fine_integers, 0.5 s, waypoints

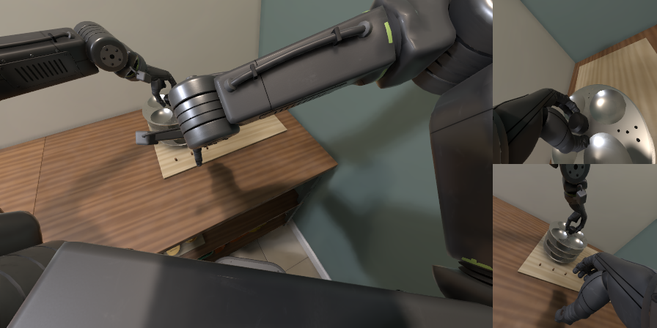R 360 154 184, -6 17 -98, 95 32 0, 64, tips 12 1 105, 18 77 105, 3 77 105, -11 78 102, -23 77 91. L 558 312 154, -2 1 -100, -95 31 2, 37, tips 12 -15 104, 20 -64 105, 5 -64 105, -8 -34 53, -18 -33 48. Base. Camera 123 12 500, 55 7 -83, 13 -99 0
35964,15386,18358,-17480,-24279,-1495,6388,1242,80,10482,1800,7713,10515,330,7743,10524,-1051,7820,10228,-2291,7698,9096,55789,31228,15419,18431,-25317,-333,3703,1243,-1455,10423,1963,-6399,10535,508,-6436,10505,-845,-3366,5335,-1812,-3263,4829,0,0,0

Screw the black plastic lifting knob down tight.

35963,15363,18340,-17592,-24187,-1542,6465,1222,65,10479,1796,7717,10513,333,7759,10525,-1048,7836,10227,-2338,7881,9043,55986,31062,15531,28850,-12313,-62,3637,1216,-1395,10422,2014,-6348,10535,506,-6405,10496,-851,-3408,5444,-1782,-3271,4856,-2,11,0
